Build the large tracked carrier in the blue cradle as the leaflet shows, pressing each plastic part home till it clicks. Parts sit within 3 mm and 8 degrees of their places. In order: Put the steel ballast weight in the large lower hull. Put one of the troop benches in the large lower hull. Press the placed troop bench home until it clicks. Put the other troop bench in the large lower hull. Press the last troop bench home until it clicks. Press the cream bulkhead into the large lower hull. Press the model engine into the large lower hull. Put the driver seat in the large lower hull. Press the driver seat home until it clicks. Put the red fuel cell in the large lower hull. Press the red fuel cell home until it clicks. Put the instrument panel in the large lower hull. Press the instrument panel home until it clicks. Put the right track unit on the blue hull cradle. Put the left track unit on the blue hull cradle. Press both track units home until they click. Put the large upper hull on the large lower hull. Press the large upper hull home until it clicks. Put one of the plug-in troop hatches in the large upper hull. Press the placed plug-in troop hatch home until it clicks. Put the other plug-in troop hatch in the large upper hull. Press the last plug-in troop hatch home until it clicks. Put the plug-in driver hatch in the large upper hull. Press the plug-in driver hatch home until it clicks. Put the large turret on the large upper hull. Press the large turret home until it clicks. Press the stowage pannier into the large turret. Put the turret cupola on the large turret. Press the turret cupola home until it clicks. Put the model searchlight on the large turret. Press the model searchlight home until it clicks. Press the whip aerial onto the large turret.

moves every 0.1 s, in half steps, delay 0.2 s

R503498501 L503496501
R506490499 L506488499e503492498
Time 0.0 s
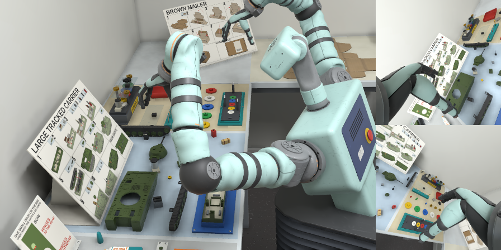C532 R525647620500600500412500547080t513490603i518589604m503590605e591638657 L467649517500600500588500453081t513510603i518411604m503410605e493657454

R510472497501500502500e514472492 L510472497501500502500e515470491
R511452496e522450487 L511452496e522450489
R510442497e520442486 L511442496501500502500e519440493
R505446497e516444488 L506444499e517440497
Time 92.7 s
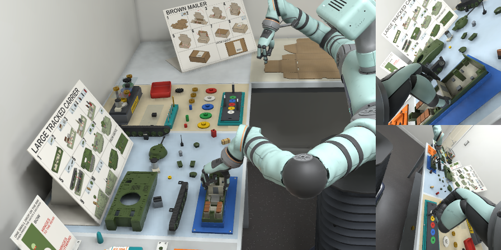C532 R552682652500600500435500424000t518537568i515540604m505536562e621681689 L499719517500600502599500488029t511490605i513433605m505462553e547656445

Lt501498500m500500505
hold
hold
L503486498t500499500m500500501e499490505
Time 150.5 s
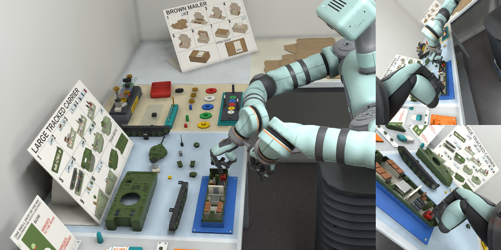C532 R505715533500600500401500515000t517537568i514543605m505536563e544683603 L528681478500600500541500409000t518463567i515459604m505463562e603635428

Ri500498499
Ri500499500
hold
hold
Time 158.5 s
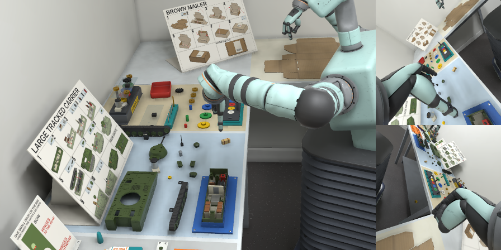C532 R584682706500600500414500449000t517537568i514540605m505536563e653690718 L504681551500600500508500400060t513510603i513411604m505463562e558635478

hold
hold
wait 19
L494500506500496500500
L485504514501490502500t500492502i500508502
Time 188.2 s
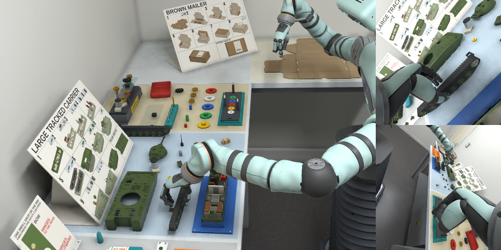C532 R568682664500600500436500423000t517537568i514540605m505536563e628690699 L472721506501600500598499482026t513480604i517441605m503441605e559673464

Lt500497500i500503500m500505500
Lt500497500i500503500m500505500
Lt500497500i500503500m500505500
Lt500497500i500503500m500505500
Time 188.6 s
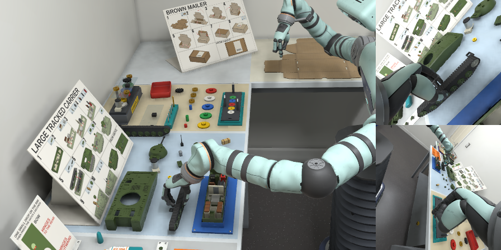C532 R568682664500600500436500423000t517537568i514540605m505536563e628690699 L472721506501600500598499482016t513475604i517445605m503447605e559673464

Lt500501500i500503501m500499500
Li500503501m500499500
Li500504500
Li500506500
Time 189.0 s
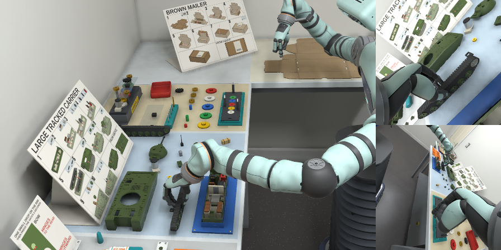C532 R568682664500600500436500423000t517537568i514540605m505536563e628690699 L472721506501600500598499482013t513475605i517448605m503450606e559673464

Lt500498499i500502499m500501499
Lt501490497i500506497m500504498
Lt502481494i500510495m500506497
Lt502478492i499513494m501507497
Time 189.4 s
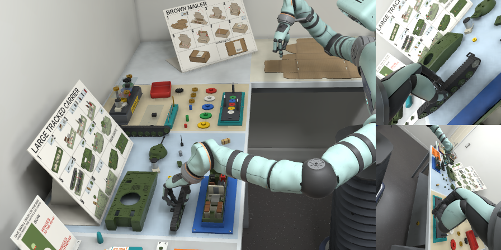C532 R568682664500600500436500423000t517537568i514540605m505536563e628690699 L472721506501600500598499482013t513476604i517451606m503449605e559673464

Li499513495
Lt502480493
hold
hold
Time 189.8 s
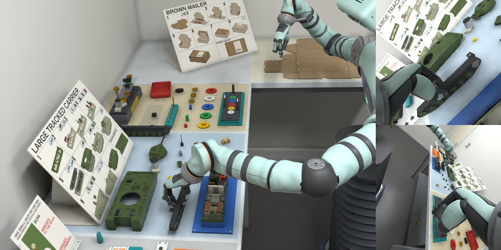C532 R568682664500600500436500423000t517537568i514540605m505536563e628690699 L472721506501600500598499482010t513473604i517451605m504451605e559673464

hold
L502482499
L504466500
L504448500
L507432500
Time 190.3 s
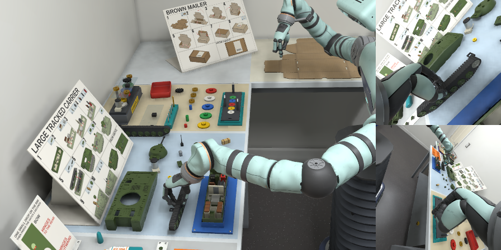C532 R568682664500600500436500423000t517537568i514540605m505536563e628690699 L472720506501600500598499482010t513473604i517451605m504450605e559673464

L525426504501498502500
L547430505e520458474
L569450510500496500500
L586476512500496500500
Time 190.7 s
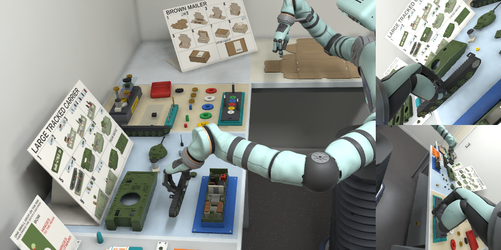C532 R568682664500600500436500423000t517537568i514540605m505536563e628690699 L473709507500600500598500482010t513473604i517451605m504450605e560667462

L594490514500496500500
L594498514500496500500
L589508512500496500500
L576518511
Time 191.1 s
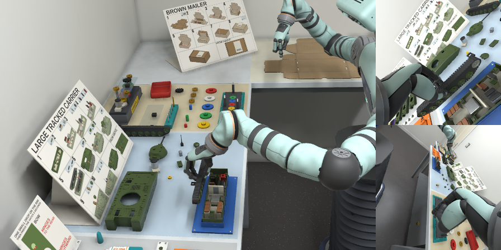C532 R568682664500600500436500423000t517537568i514540605m505536563e628690699 L491701509498600500599502486010t513473604i517451605m504450605e568660453

L553530508501498497500
L530538503
L512534500
L504524500
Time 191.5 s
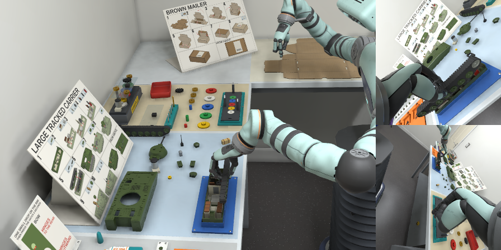C532 R568681664500600500436500423000t517537568i514540605m505536563e628690699 L507705512498600500599502488010t513473604i517451605m504450605e575658448

L503514501
L503506501
L502500499
hold
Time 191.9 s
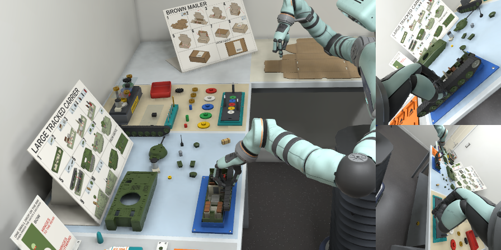C532 R568682664500600500436500423000t517537568i514540605m505536563e628690699 L508711512499600500599501488010t513473604i517451605m504450605e575660448

hold
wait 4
L504502500501500502500
L506508499
L506516499
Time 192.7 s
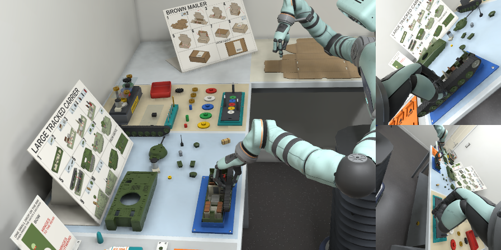C532 R568682664500600500436500423000t517537568i514540605m505536563e628690699 L508712512499600500599501488010t513473604i517451605m504450605e575660448

L504520500
L502518499
L502512499
hold
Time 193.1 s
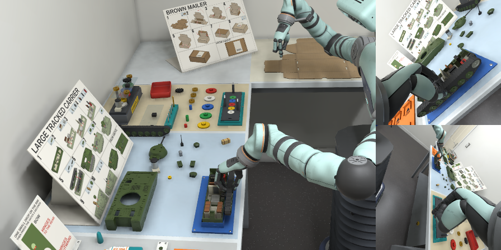C532 R568682664500600500436500423000t517537568i514540605m505536563e628690699 L509715512498600501599502488010t513473604i517451605m504450605e575662448

hold
L502498499
L502498499t503481493m499507497
hold
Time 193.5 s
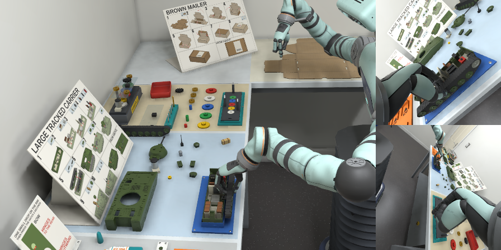C532 R568682664500600500436500423000t517537568i514540605m505536563e628690699 L509717512498600500599502488010t513473604i517451605m504450605e575663448

hold
hold
L499500498503502501500
L497502499504502500500
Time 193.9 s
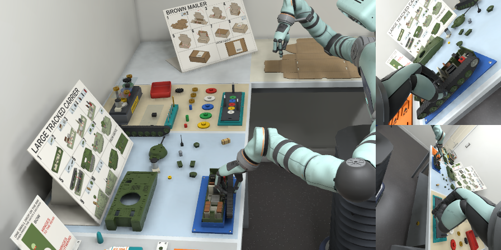C532 R568682664500600500436500423000t517537568i514540605m505536563e628690699 L509718512498600500599502488009t513473604i517451605m503451604e575663448

L499504498
L502504499
L502504499
hold
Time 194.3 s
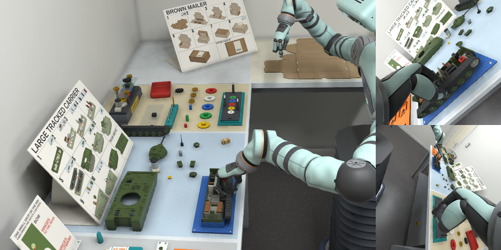C532 R568682664500600500436500423000t517537568i514540605m505536563e628690699 L508719512499600502599502487009t513473604i517451605m502451605e576663448

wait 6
Lt501485495i500510496m501505498
Lt500495499i500504499m500502499
Lt500501500i500499500m500499500
Lt500501500i500499500m500499500
Lt500501500i500498500m500498500
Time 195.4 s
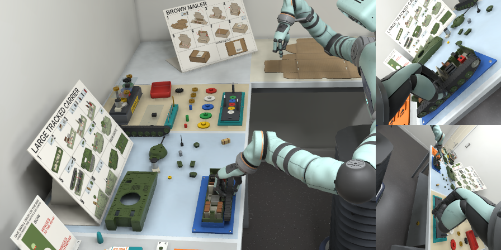C532 R568682664500600500436500423000t517537568i514540605m505536563e628690699 L508720512499600502599502487010t513474604i517451605m503450605e575664448

Lt500502500i500498500m500498500
Lt500504500i500496500m500496500
hold
Lt500501500i500496500m500497500
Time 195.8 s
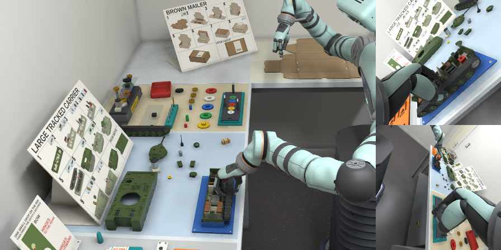C532 R568682664500600500436500423000t517537568i514540605m505536563e628690699 L508720512499600502599502487016t512476604i517448605m503448605e575664448

hold
Lm501498500
hold
hold
hold
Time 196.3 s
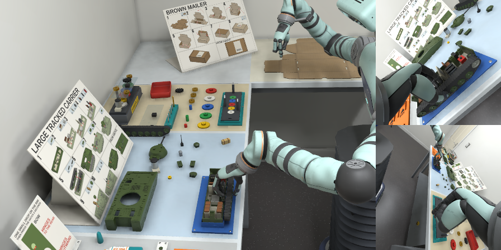C532 R568682664500600500436500423000t517537568i514540605m505536563e628690699 L508720512499600502599502487021t512478604i517444605m503444605e575664448

Rt500500502i500503501
Rt500498514i499515503m500501509
Rt498484531i500532503m499510527
Rt496464534i502540500m498535540
Rt496456522i504537497m499546533
Rt498468507m500542515
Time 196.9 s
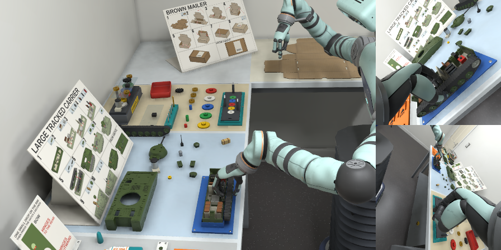C532 R568682664500600500436500423000t517537576i514548607m505536568e628690699 L508720512499600502599502487022t512478604i517444605m504443605e575664448

Rt499482498m500525502
hold
hold
Rm500502500
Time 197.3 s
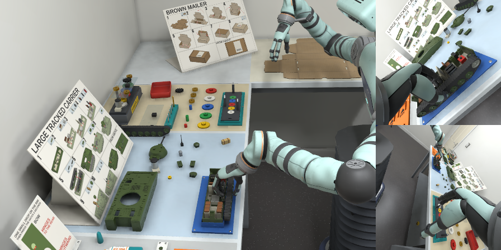C532 R568682664500600500436500423080t513494604i517587605m504585606e628690699 L508720512499600502599502487022t512478604i517444605m504443605e575664448

R502498496t500507501i500497501m500497500 L502494499
R500498484500498500500t500513501i500491501m500491500 L502482499
R497496467500494500500t500515501i500489500m500488500 L503464498500502500500t500502500i501498500m500498500
R493496449500490500500t500512500m500488500 L507446496500504500500
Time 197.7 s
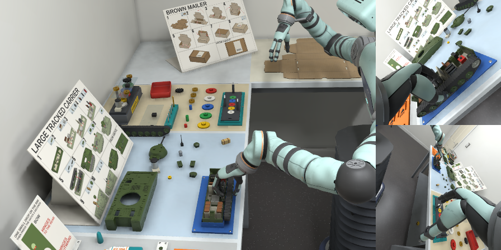C532 R568682664500600500436500423080t513490603i518588605m504589605e628690699 L508719512499600502599502487022t512478604i517444605m504443605e575664448

R490496432500488500500t500511500i500496498m500488500e454496493 L515434491500510500500
R486496418500484500500t500513500i500494499m500488500e439498487 L538434478500528500500i500499500
R484496407498482501500t500507500i500489500m500488500e429496482 L558438468500544500500
R484496403498482501500t500505500i500488500m500489500e424494478 L569444459499552498500
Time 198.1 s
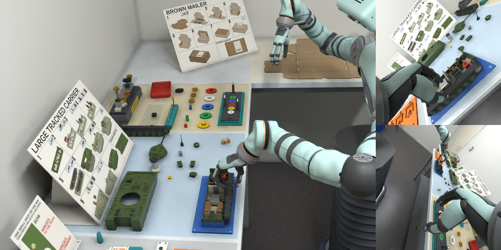C532 R566682655500600500441500419057t513506605i517575606m504576605e622688698 L509711511499600502599502485025t512479604i518442605m503442605e578658446

R485496404499484503500t500503500i500489500m500495500e421496473 L572446457499556498500
R486496418498486501500t500503500i500495500m500497500e425498468 L571448458499556498500
R488498433498486501500t500501500i500499500e437500468 L569448459499554498500
R492498451498490501500t501513497i500492498m500494498e454502474 L565450461500552500500
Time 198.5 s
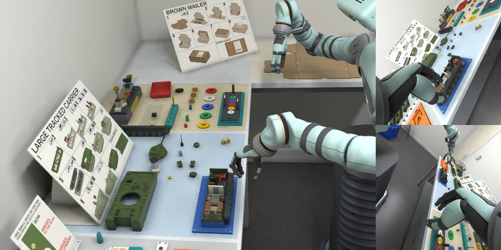C532 R562682635500600500452501412035t513515605i517564605m504562605e606686694 L521698504500600501588501453026t512480604i518441606m504441605e597645440

R497496467498494501500t500502500i500499500m500499500e470504481 L561454466500548500500
R500496484t501513497i500491498m500496499 L553460471499540498500
Rt499495501i500503501m500502501 L542468477499534498500
L529478483500524500500
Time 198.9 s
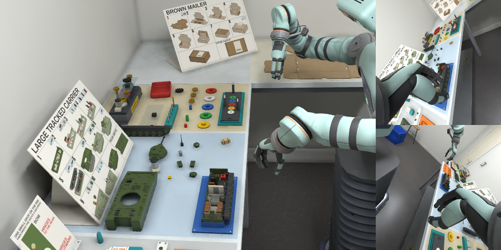C532 R560682621500600500460500408021t513524604i517557604m504557604e596686689 L537687495499600501560501420026t512480604i518441606m504441605e614636441

L521484488500516500500
R503498501 L515490494499510498500
Rt500499500 L510494497499506498500
hold
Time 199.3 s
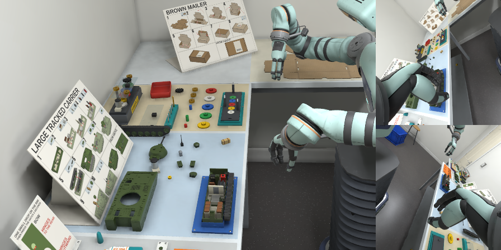C532 R559681620500600500460500408026t513520604i517559605m504559605e595686688 L544682491499600501544501410026t512480604i518441606m504441605e620634441

hold
hold
hold
B501500500
B507498500
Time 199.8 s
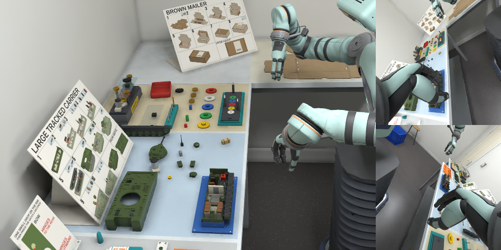C532 R560682620500600500460500408027t512519604i517559605m504559605e596686688 L545681490500600500542500409026t512480604i518441606m504441605e620634441

B517494500
B528491500
B538488500
B547485500
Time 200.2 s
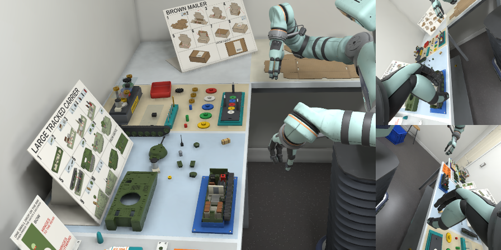C532 R556681622500600500460500408027t512519604i517559605m504559605e592686690 L541681492499600501542501409026t512480604i518441606m504441605e616634442

B554482501
B559481501
B561480500
B560480500
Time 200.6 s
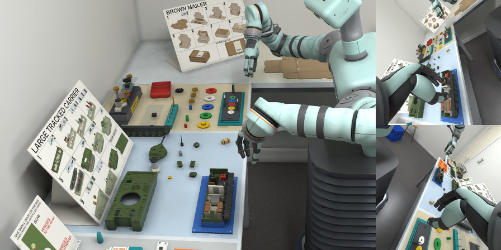C532 R534682632500600500460500408027t512519604i517559605m504559605e573686699 L520681502500600500542500409026t512480604i518441606m504441605e598635451

B558481500
B554483500
B549485500
B541487500
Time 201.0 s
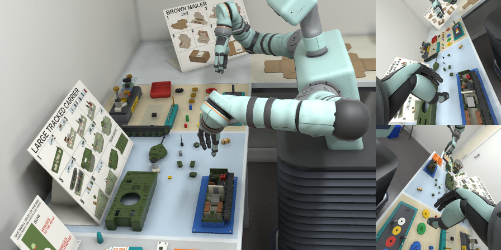C532 R512682643500600500460500408027t512519604i517559605m504559605e548686711 L497681513500600500542500409026t512480604i518441606m504441605e573634463

B530490500
B519494500
L510494497 B508497500
hold
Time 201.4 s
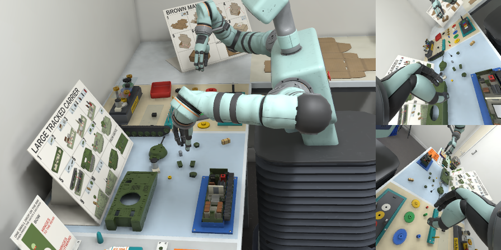C532 R493682652501600500460500408027t512519604i517559605m504559605e531686719 L479682521500600500542500409026t512480604i518441606m504441605e556634471

hold
hold
hold
hold
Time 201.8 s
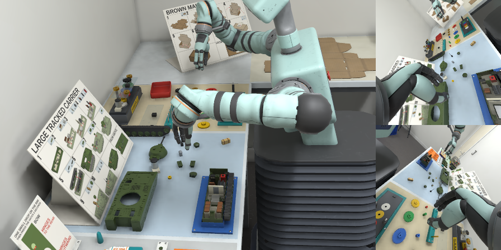C532 R494681652500600500460500408027t512519604i517559605m504559605e529686720 L479681521499600500542500409026t512480604i518441606m504441605e554634472

hold
hold
hold
hold
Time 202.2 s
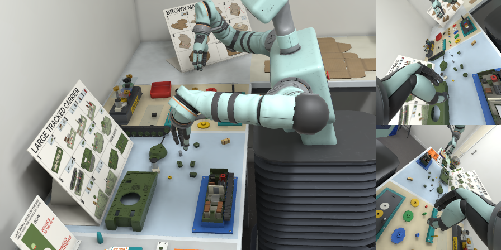C532 R493682652500600500460500408027t512519604i517559605m504559605e529686720 L478681522500600500542500409026t512480604i518441606m504441605e554634472

hold
hold
hold
R490502492500498500500
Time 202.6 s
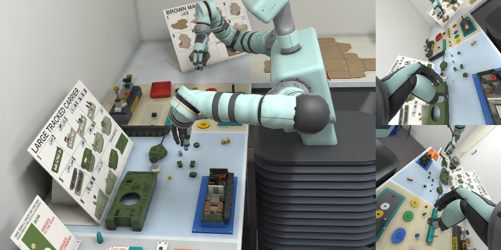C532 R493682652500600500460500408027t512519604i517559605m504559605e529686720 L479681521500600500542500409026t512480604i518441606m504441605e554634472

R475510482500496500500
R459518473500494500500
R446524464500492500500
R434528455499490503500e447534438
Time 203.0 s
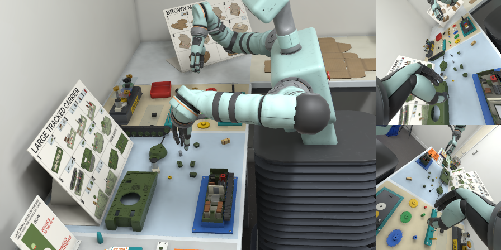C532 R489683649500600500462500407027t512519604i517559605m504559605e526687718 L479681521500600500542500409026t512480604i518441606m504441605e554634472

R425532449499490503500e444538426
R422534446501490502500e446532421
R420534447501490502500
R419534446499488503500
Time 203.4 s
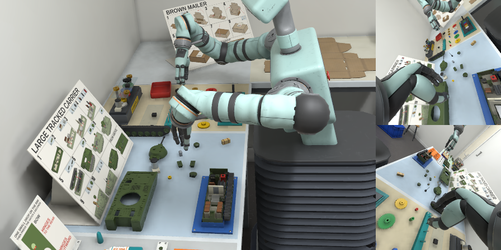C532 R473691639501600500469500405027t512519604i517559605m504559605e515693705 L479681521500600500542500409026t512480604i518441606m504441605e554634472

R422534446499488503500
R422534446499490503500
R423534448499490503500e466506408
R426534451499490503500
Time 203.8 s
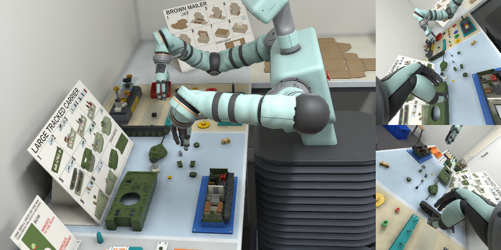C532 R455699627501600500478501402027t512519604i517559605m504559605e505697688 L479681521500600500542500409026t512480604i518441606m504441605e554634472

R434534455499492503500
R450534467499494503500
R466534478499496503500
R483530491500498504500
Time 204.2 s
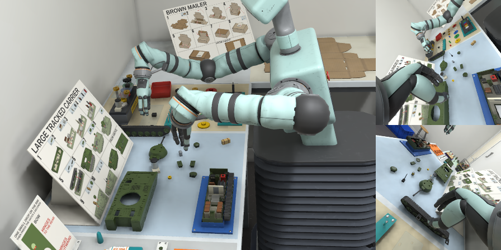C532 R440707616502600500485500401027t512519604i517559605m504559605e499695670 L478681521500600500542500409026t512480604i518441606m504441605e554634472

R497524499
R501516502
R503508501498500501500
hold
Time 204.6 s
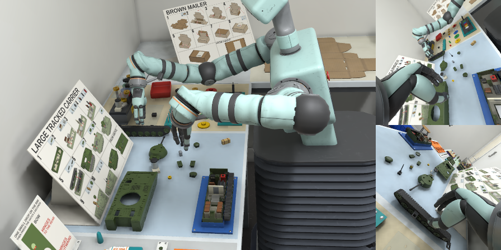C532 R436714614500600500487500401027t512519604i517559605m504559605e498696665 L479681521500600500542500409026t512480604i518441606m504441605e554634472

hold
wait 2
R502496503
hold
hold
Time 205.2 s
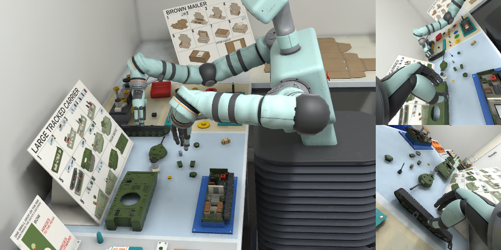C532 R436715614500600500487500401027t512519604i517559605m504559605e499697665 L479681521500600500542500409026t512480604i518441606m504441605e554634472

hold
hold
hold
R504496502
R505496504
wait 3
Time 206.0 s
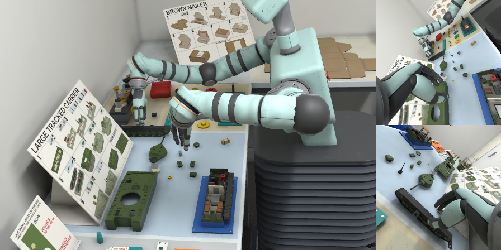C532 R436715615500600500487500401027t512519604i517559605m504559605e499697665 L479681521500600500542500409026t512480604i518441605m504441605e554634472

R504504502
R506514506
R506518506
R505518504
R504514502
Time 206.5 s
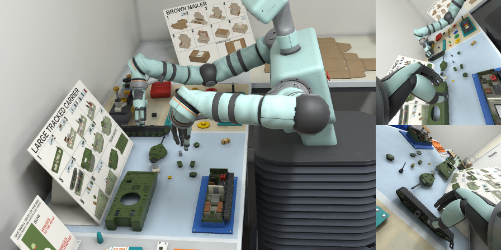C532 R436716615500600500487500401027t512519604i517559605m504559605e499698665 L479681521500600500542500409026t512480604i518441606m504441605e554634472

R503510501
R503506501
R504504502
hold
